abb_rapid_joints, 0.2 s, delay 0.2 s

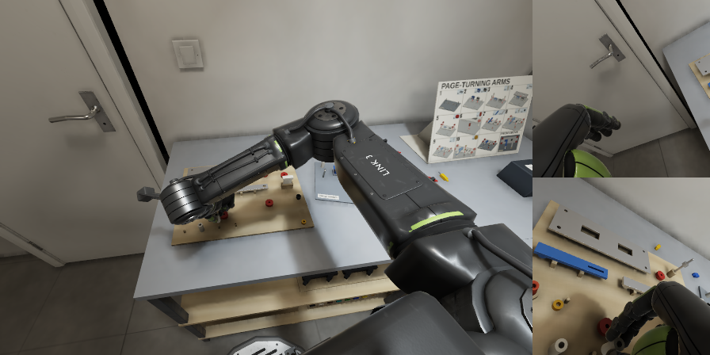R joints 90 13 -107 103 56 -97 129, 464 -35 77, 0 0 -100, 82 -58 0, 6, tips 14 35 124, 24 55 126, 7 56 125, -10 42 59, -21 40 54. L joints -2 120 34 125 105 -70 50, 378 274 375, 0 0 -100, -100 0 0, 96, tips 15 12 123, 21 -106 124, 4 -106 125, -13 -107 122, -28 -104 102. Torso joints 405. Base. Head -23 46. Camera 97 -29 575, 64 -27 -72, -39 -92 0
T_ROB_R: MoveAbsJ [89.6,12.5,-106.6,103.1,56.4,-97.1,128.8], vmax, fine, tool0;
T_ROB_R: g_MoveTo 5.5;
T_ROB_R: Set_thumb [14.5,34.9,124.1];
T_ROB_R: Set_index [23.9,54.5,125.5];
T_ROB_R: Set_middle [6.5,56.3,124.9];
T_ROB_R: Set_ring [-9.7,41.7,59.3];
T_ROB_R: Set_little [-21.4,40.3,54.0];
T_ROB_L: MoveAbsJ [-1.8,119.9,34.2,124.8,104.7,-70.4,50.4], vmax, fine, tool0;
T_ROB_L: g_MoveTo 96.0;
T_ROB_L: Set_thumb [15.0,12.0,123.1];
T_ROB_L: Set_index [21.1,-105.6,124.2];
T_ROB_L: Set_middle [4.0,-106.2,125.3];
T_ROB_L: Set_ring [-12.6,-106.9,121.5];
T_ROB_L: Set_little [-28.2,-104.4,102.2];
Set_torso [404.9];
Set_base [0.0,0.0,0.0];
Set_head [-22.9,45.7];

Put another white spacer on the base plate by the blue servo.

T_ROB_R: MoveAbsJ [93.8,19.4,-105.1,106.8,60.6,-99.2,128.9], vmax, fine, tool0;
T_ROB_R: g_MoveTo 0.0;
T_ROB_R: Set_thumb [14.9,40.0,123.1];
T_ROB_R: Set_index [23.0,51.0,124.3];
T_ROB_R: Set_middle [6.3,54.2,123.9];
T_ROB_R: Set_ring [-9.8,41.2,59.6];
T_ROB_R: Set_little [-21.0,40.3,53.9];
T_ROB_L: MoveAbsJ [-1.8,120.1,34.3,124.6,104.9,-70.5,50.3], vmax, fine, tool0;
Set_torso [403.3];
Set_base [0.0,0.1,0.0];
